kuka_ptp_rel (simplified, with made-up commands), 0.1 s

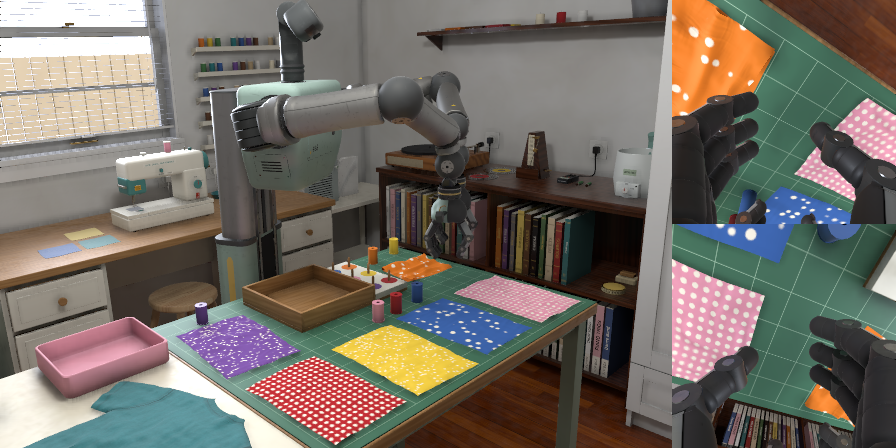R joints 102 3 -113 95 -67 9 1, 472 33 110, 0 -1 -100, -100 -1 0, 41, tips 0 -31 145, 23 29 146, 0 29 146, -23 29 147. L joints 101 36 -113 116 -71 0 -11, 460 163 110, 1 -1 -100, 100 1 1, 42, tips 0 31 145, 23 -29 147, 0 -29 146, -23 -28 147. Torso joints 753. Base. Camera 796 -1494 624, -37 89 -27, 92 38 -4

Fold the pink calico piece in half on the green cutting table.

R: PTP_REL {A1 -0.15, A2 0.28, A3 -0.09, A4 -0.85, A5 -0.13, A6 0.22, A7 0.40}
R: GRIP(50.7)
R: SET_thumb({thumb_x 0.0, thumb_y -3.6, thumb_z 0.0})
R: SET_index({index_x 0.0, index_y 3.5, index_z 0.0})
R: SET_middle({middle_x 0.0, middle_y 3.5, middle_z 0.0})
R: SET_ring({ring_x 0.0, ring_y 3.6, ring_z 0.0})
L: PTP_REL {A1 -0.04, A2 -0.76, A3 0.02, A4 -1.77, A5 0.11, A6 0.63, A7 -2.16}
L: GRIP(49.4)
L: SET_thumb({thumb_x 0.0, thumb_y 3.4, thumb_z 0.0})
L: SET_index({index_x 0.0, index_y -3.4, index_z 0.0})
L: SET_middle({middle_x 0.0, middle_y -3.5, middle_z 0.5})
L: SET_ring({ring_x 0.0, ring_y -3.4, ring_z 0.0})
